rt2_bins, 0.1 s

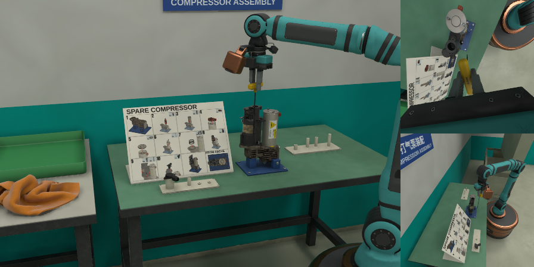R 474 303 1106, 0 0 -100, -93 -37 0, 17. Camera -814 1163 1444, 85 -42 -32, -44 -90 0

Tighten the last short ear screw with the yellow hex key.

0 129 126 127 128 128 156 255
